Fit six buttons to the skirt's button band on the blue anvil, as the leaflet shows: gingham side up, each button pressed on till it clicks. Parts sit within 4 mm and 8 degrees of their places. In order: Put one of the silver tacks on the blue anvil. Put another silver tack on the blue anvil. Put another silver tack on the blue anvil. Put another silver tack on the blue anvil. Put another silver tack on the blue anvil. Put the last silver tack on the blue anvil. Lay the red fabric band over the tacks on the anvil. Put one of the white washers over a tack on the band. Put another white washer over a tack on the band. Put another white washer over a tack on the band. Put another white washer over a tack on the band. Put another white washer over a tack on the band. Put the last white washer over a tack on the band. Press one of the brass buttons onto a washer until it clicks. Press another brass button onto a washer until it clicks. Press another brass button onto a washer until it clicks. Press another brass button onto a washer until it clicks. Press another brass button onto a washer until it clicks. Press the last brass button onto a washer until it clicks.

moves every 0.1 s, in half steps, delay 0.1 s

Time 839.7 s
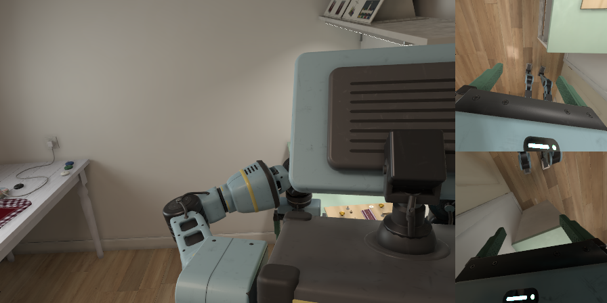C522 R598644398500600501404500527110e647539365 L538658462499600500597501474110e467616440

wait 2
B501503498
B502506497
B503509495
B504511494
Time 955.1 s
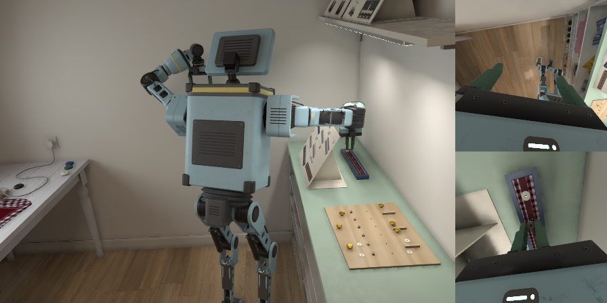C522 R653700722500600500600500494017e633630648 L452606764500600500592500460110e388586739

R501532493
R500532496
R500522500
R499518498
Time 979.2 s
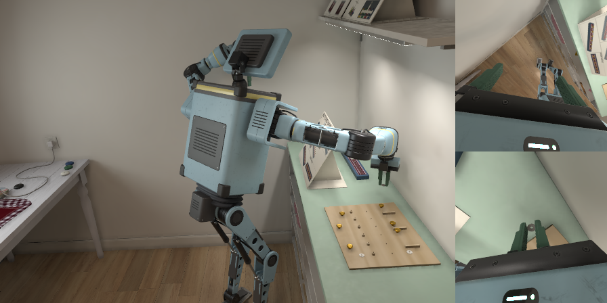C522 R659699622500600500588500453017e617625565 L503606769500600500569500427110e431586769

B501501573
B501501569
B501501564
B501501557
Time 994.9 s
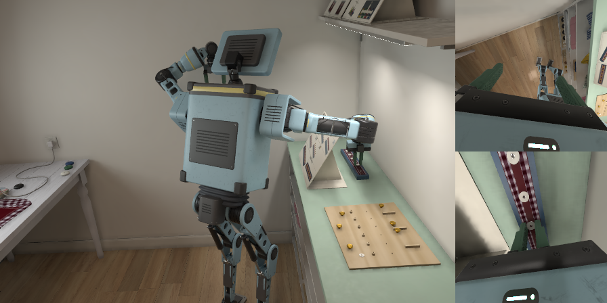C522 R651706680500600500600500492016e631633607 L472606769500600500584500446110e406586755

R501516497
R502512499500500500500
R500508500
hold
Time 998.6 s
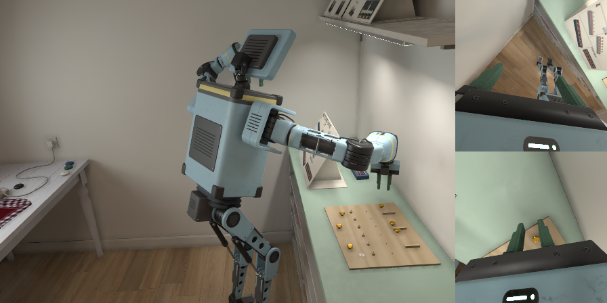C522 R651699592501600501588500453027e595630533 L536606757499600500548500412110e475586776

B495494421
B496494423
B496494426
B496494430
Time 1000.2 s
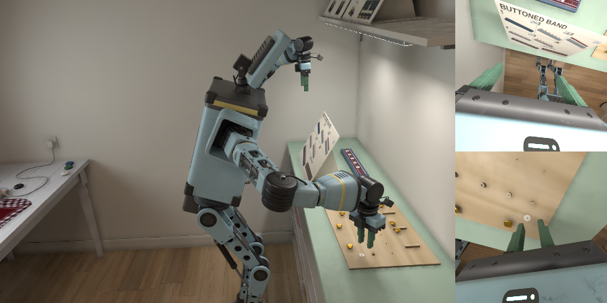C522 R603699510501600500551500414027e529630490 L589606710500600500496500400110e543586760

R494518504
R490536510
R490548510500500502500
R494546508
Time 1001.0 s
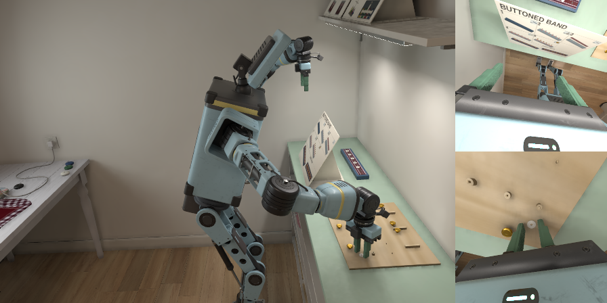C522 R601712512500600500551500414027e530635491 L589606710500600500496500400110e543586760

R500500500
R500500500500500500486
hold
hold
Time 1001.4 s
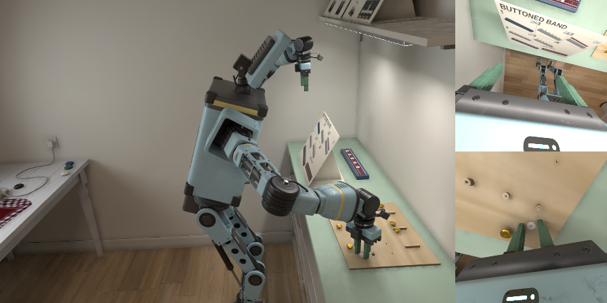C522 R601712512500600500551500414018e530635491 L589606710500600500496500400110e543586760

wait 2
R500500502500500500495
hold
R500500500
hold
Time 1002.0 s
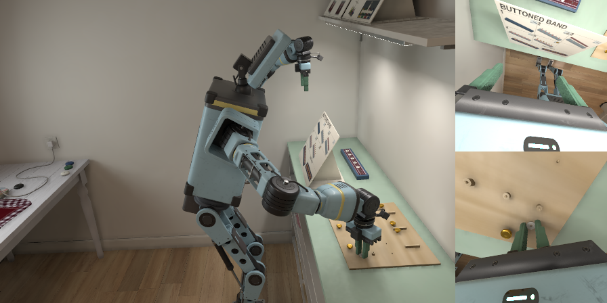C522 R601712512500600500551500414017e530635491 L589606710500600500496500400110e543586760

R500498500
R500482500
R500466500
R500454500
R500450504500498500500
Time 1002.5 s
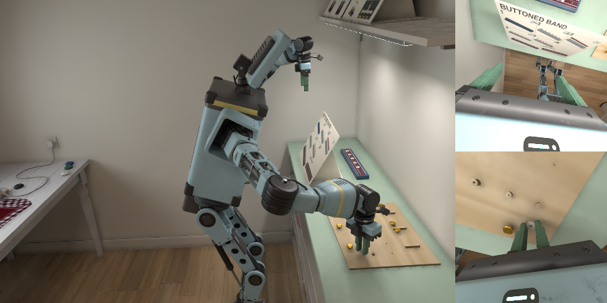C522 R601706512500600500551500414017e529633490 L589606710500600500496500400110e543586760

R505456512500492500500
R509470520500488500500
R509486522500488500500
R507496516500492502500
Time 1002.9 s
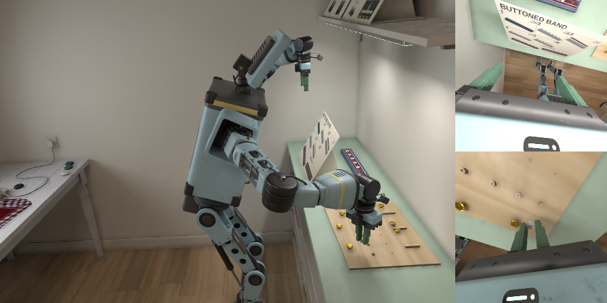C522 R603699515501600500558500418017e530631490 L589606710500600500496500400110e543586760

R502502508500496502500
hold
hold
hold
B500500503
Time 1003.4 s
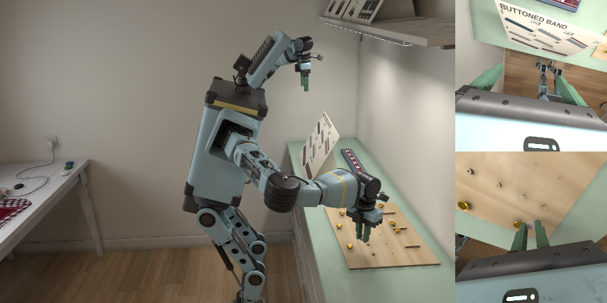C522 R603699516500600500559500419017e531632491 L589606710500600500496500400110e543586760

B501502510
B502504521
B503506531
B504508542
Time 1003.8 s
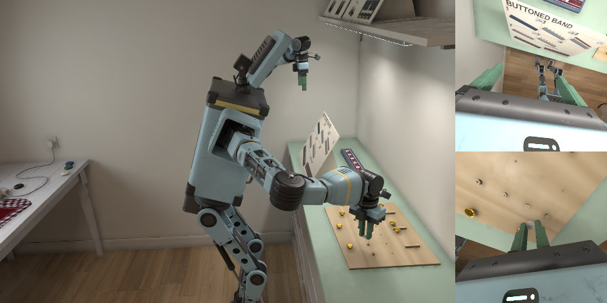C522 R610699524500600500564500423017e540632495 L585606717500600501502501400110e536586765

B505510551
B505512559
B506513565
R500498502 B506514570
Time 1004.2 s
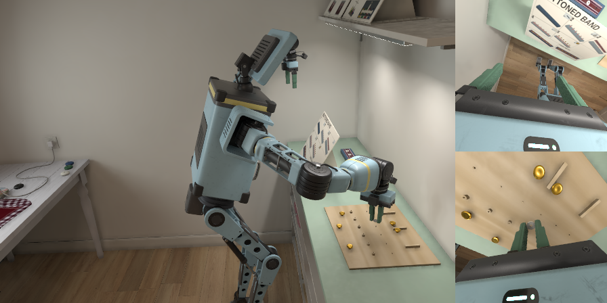C522 R629699552500600500576500435017e565632511 L571606737500600500519500402110e514586776

R500498502500500498500 B506515575
B506515577
B507515577
B507515578
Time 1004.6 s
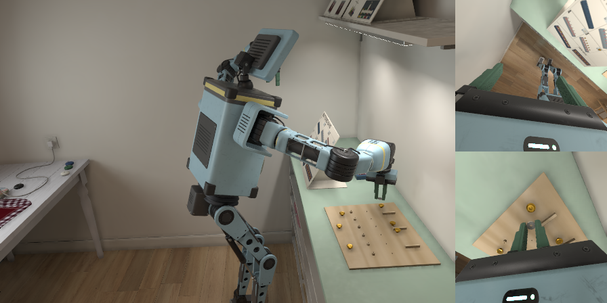C522 R646699593500600500589500455017e593631538 L546606760500600500542500409110e482586784

B506515575
B506514571
B506513565
B505512559
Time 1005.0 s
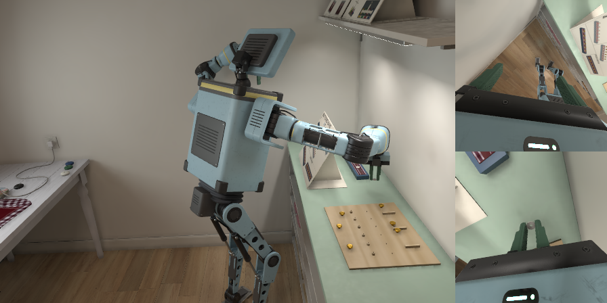C522 R653699634500600500597500475017e614631568 L519606775500600500560500420110e452586784

R501502498 B504510551
B504508542
B503506533
B502504522
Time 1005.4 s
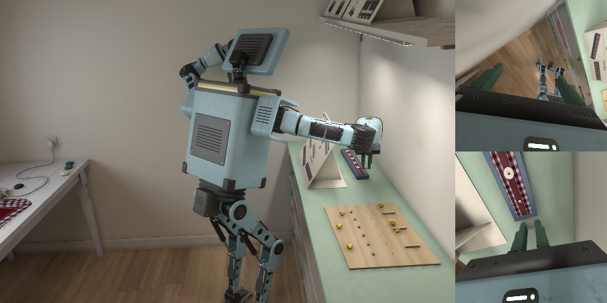C522 R653699660500600500599500488017e622631589 L501606781500600500570500429110e433586781

B501502511
hold
hold
hold
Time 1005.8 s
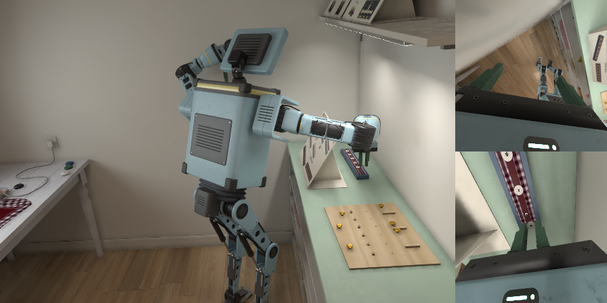C522 R652699663500600500600500490017e623631592 L499606782500600500572500430110e431586781

hold
R499502501
R494514511
R490526518
R490528515
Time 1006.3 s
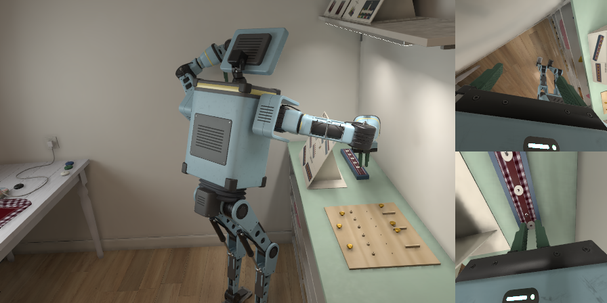C522 R652701665500600501600500490017e624633594 L499606782500600500572500430110e431586781

R494522508
R499512504
R499504501
hold
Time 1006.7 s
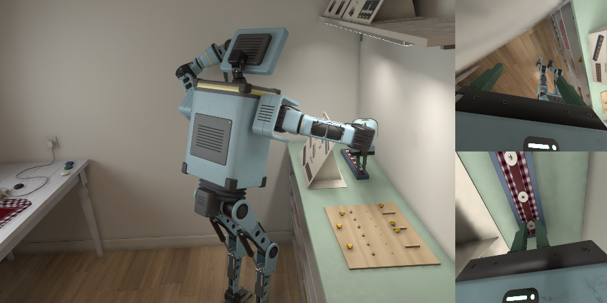C522 R651705666500600500600500490017e624634595 L499606782500600500572500430110e431586781

hold
R501506499
R501512499
R501514499
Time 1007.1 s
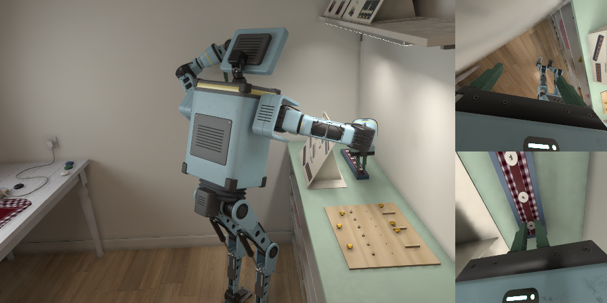C522 R651706666500600500600500490017e624635595 L499606782500600500572500430110e431586781

R500512500
R500508500
hold
hold
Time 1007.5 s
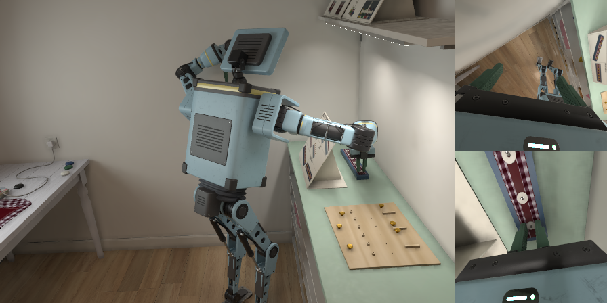C522 R651708666500600500600500490017e623636595 L499606782500600500572500430110e431586781

R500500500499500501510
hold
R500500500500500500500
hold
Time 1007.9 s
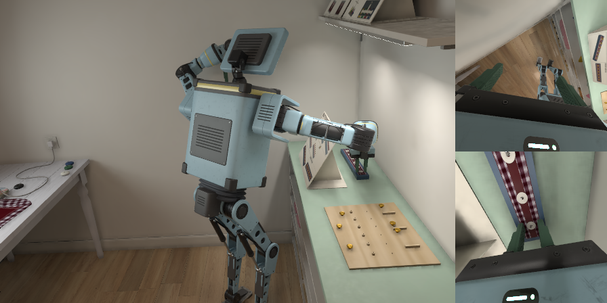C522 R651708666500600500600500490027e624636596 L499606782500600500572500430110e431586781

R500500500
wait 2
R500482500
R500464497
R500456489
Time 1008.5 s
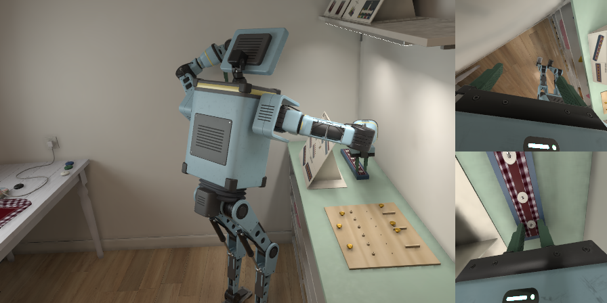C522 R651704666500600500600500490027e624634595 L499606782500600500572500430110e431586781

R500460477500498500503
R502474462
R503492455
R502502459500498500500
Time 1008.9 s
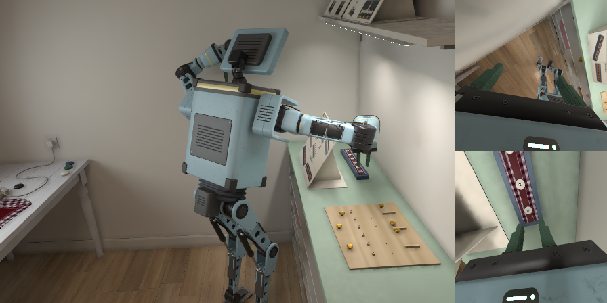C522 R651699659500600500600500491030e622630588 L499606782500600500572500430110e431586781

R502504470
R500502486
R499500496
hold
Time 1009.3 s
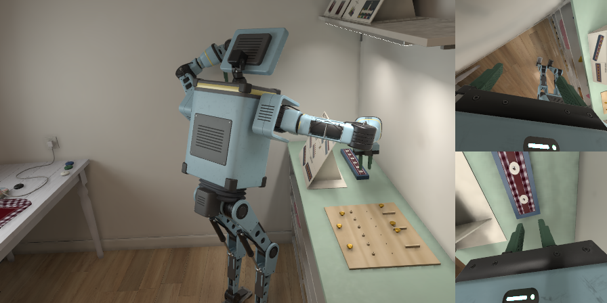C522 R651699654500600500600500492030e621629585 L499606782500600500572500430110e431586781

hold
B500500499
B500499494
B499498485
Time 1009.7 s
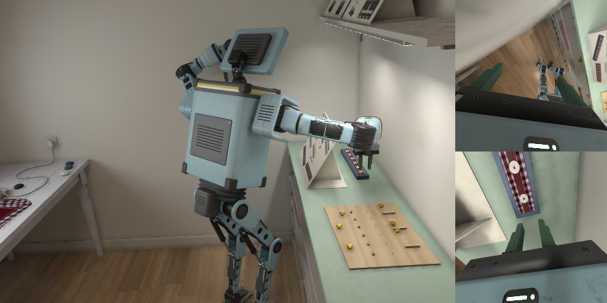C522 R651699653500600500600500491030e621629584 L499606782500600500571500430110e432586781

B498497474
B498496463
B497495454
B496494445
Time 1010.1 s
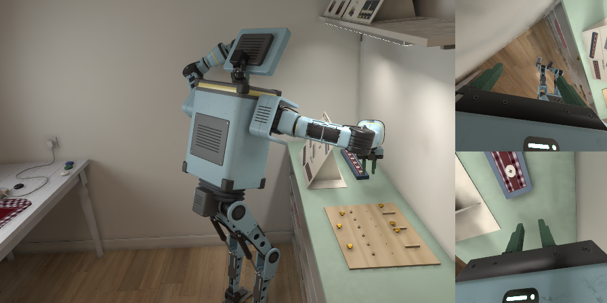C522 R651699635500600500598500481030e613629569 L513606779500600500564500423110e446586785

B496494438
B496493432
B496492427
B495492424
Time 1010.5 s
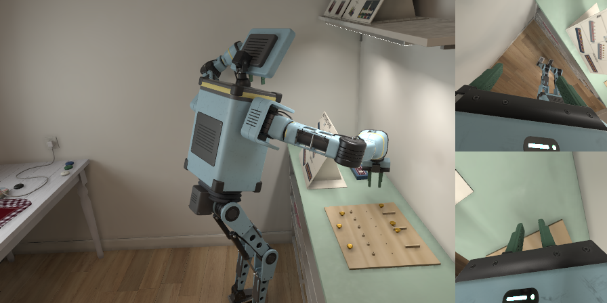C522 R643699595500600500591500458030e594629542 L543606766499600500544500410110e474586789

B495492422
B495492422
B495492423
B495493427
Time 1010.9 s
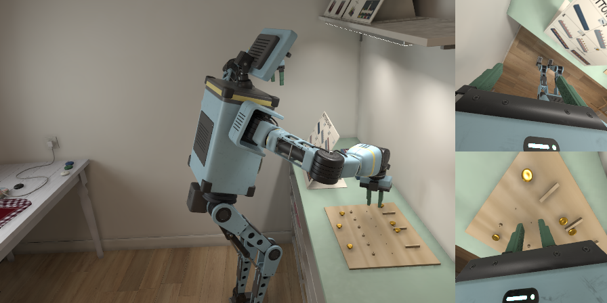C522 R628699561500600500580500440030e565629518 L566606750499600500524500403110e507586785

B495493431
B496493437
B497494445
B497495454
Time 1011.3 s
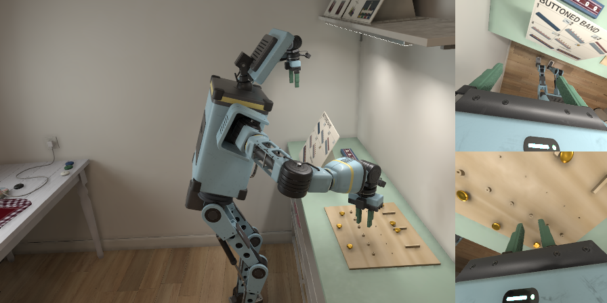C522 R608699533500600500567500426030e538629503 L583606731500600501505501400110e533586777

B498496463
B499497473
B499499483
hold
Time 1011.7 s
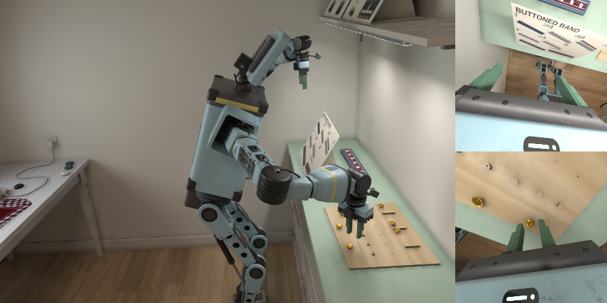C522 R597699522500600500560500420030e525629498 L590606721500600501496501400110e544586771

hold
hold
hold
hold
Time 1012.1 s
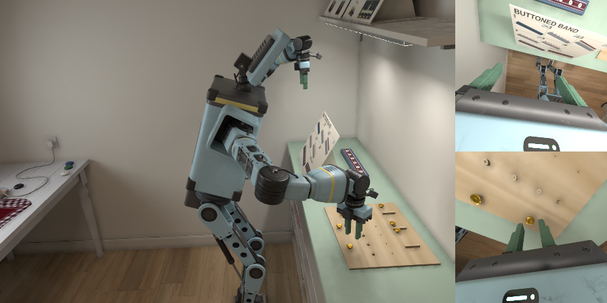C522 R597699523500600500560500420030e525629499 L590606721500600500496500400110e544586771

hold
hold
R494516500
R486534499
R486544499
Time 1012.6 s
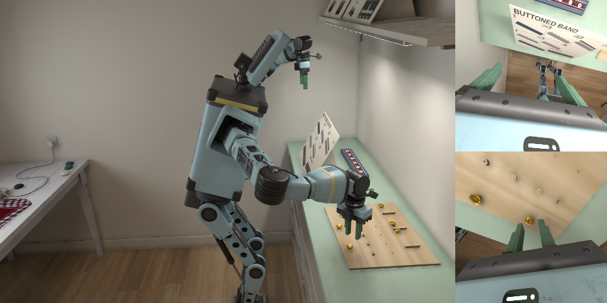C522 R596702523500600500560500420030e524630498 L590606721500600500496500400110e544586771

R492542498
R496536500
R498526500
R498514500
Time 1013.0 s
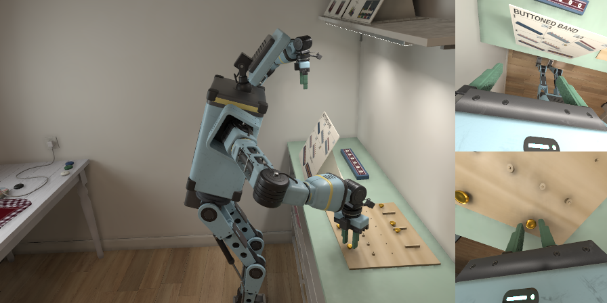C522 R594710522500600500560500420030e524632499 L590606721500600500496500400110e544586771

hold
hold
R500500500500500500470
hold
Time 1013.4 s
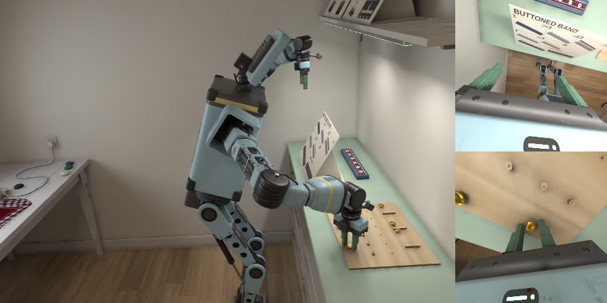C522 R594711522500600500560500420023e524632499 L590606721500600500496500400110e544586771

hold
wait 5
R502500502
hold
R502500500
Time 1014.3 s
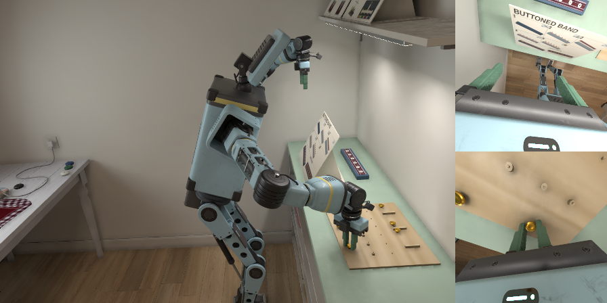C522 R594711522500600500560500420021e524632499 L590606721500600500496500400110e544586771

hold
hold
R500482500
R500464502
R506450504
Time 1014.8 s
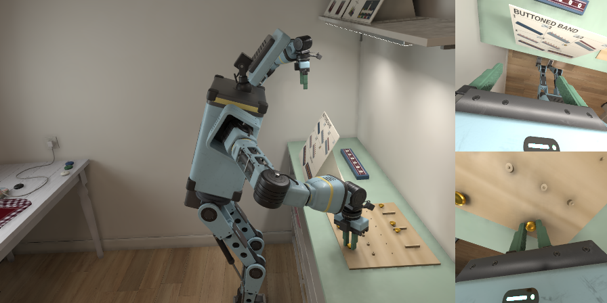C522 R594708522500600500560500420021e524631499 L590606721500600500496500400110e544586771

R515448511
R535460524
R554480538
R558492539
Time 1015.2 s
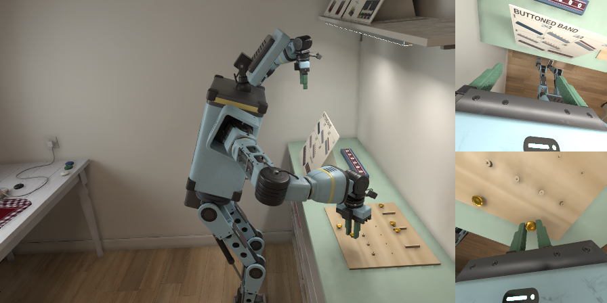C522 R600699526500600500560500420021e530632501 L590606721500600500496500400110e544586771

R552498534500502500500
R537500524
R525502517
R514500509
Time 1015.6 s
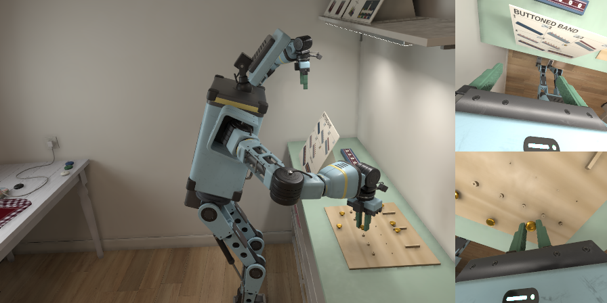C522 R610699533500600500560500420021e538635506 L590606721500600500496500400110e544586771

R504500504
hold
hold
hold
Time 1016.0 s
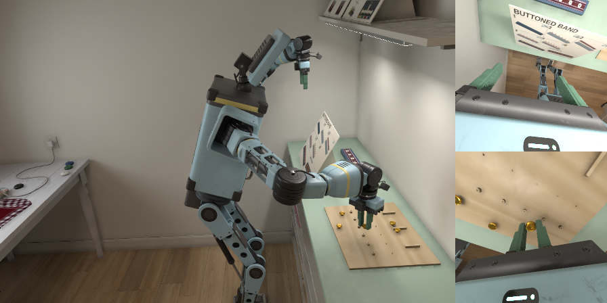C522 R611699534500600500560500420021e539635506 L590606721500600500496500400110e544586771

hold
B500500503
B500500510
B501500520
B501501531
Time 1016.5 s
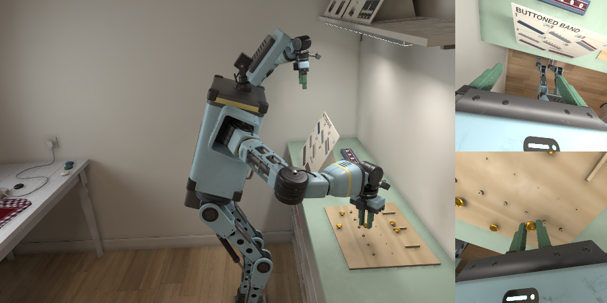C522 R615699539500600500563500422021e543635507 L587606725500600500500500400110e540586773

B501501542
B501501551
B502501558
B502502564
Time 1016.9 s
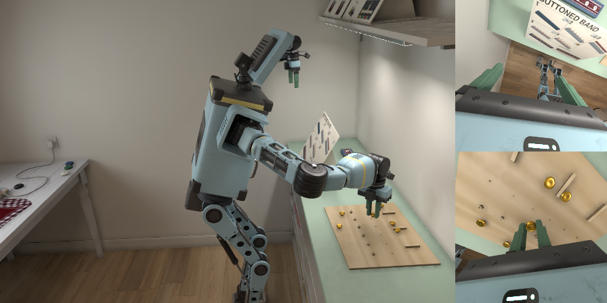C522 R628699557500600500573500432021e563635517 L575606738500600500514500401110e521586779

B502502570
B502501575
B502501578
B502502578
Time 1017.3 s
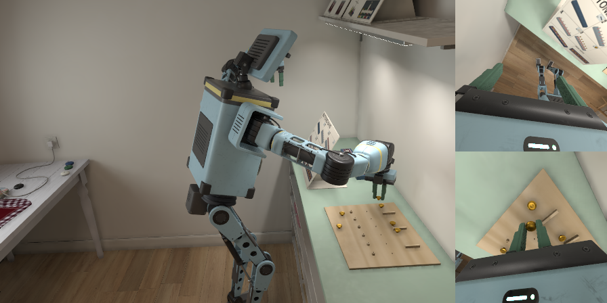C522 R645699591500600500586500450021e590635537 L552606755500600500536500407110e490586783

B502502578
B502502576
B502502571
B501501567
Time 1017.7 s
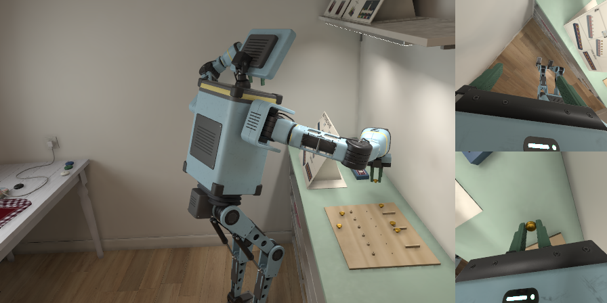C522 R653699628500600500596500471021e612635563 L525606767500600500556500417110e458586779

B501501560
B501501552
B501501543
B501501534
